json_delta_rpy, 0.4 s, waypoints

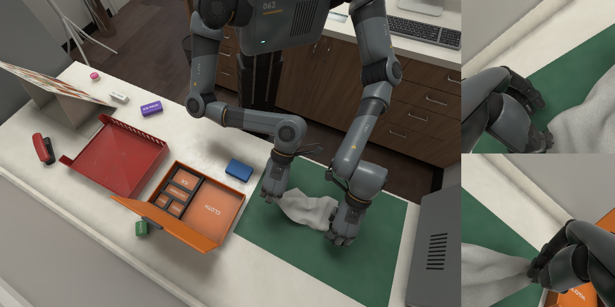R 577 -153 111, 8 -4 -100, 81 -58 8, 0, tips 13 45 123, 23 45 123, 6 55 125, -13 48 120. L 705 0 52, 0 -1 -100, -86 51 -1, 34, tips 17 -21 123, 26 -72 125, 6 -72 125, -15 -73 121. Base. Camera 747 -298 800, -45 5 -89, 22 97 -5

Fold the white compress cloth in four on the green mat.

{"right": {"position": {"x": 1.1, "y": 2.0, "z": -3.1}, "thumb": {"thumb_x": 8.8, "thumb_y": 33.8, "thumb_z": -19.1}, "index": {"index_x": -1.5, "index_y": -15.2, "index_z": -8.8}, "middle": {"middle_x": 0.0, "middle_y": -13.6, "middle_z": -6.1}, "ring": {"ring_x": 0.5, "ring_y": 0.0, "ring_z": 0.0}}, "left": {"position": {"x": -7.3, "y": -12.8, "z": -16.7}, "rotation": {"roll": 0.0, "pitch": -0.2, "yaw": 0.2}, "grip": 0.37, "thumb": {"thumb_x": 0.1, "thumb_y": 0.8, "thumb_z": 0.0}, "index": {"index_x": 0.2, "index_y": -0.2, "index_z": -0.4}, "middle": {"middle_x": 0.0, "middle_y": -1.4, "middle_z": 0.0}, "ring": {"ring_x": -0.2, "ring_y": 0.1, "ring_z": 0.0}}, "base": {"forward": -0.1, "left": 0.0, "turn_left": 0.0}}
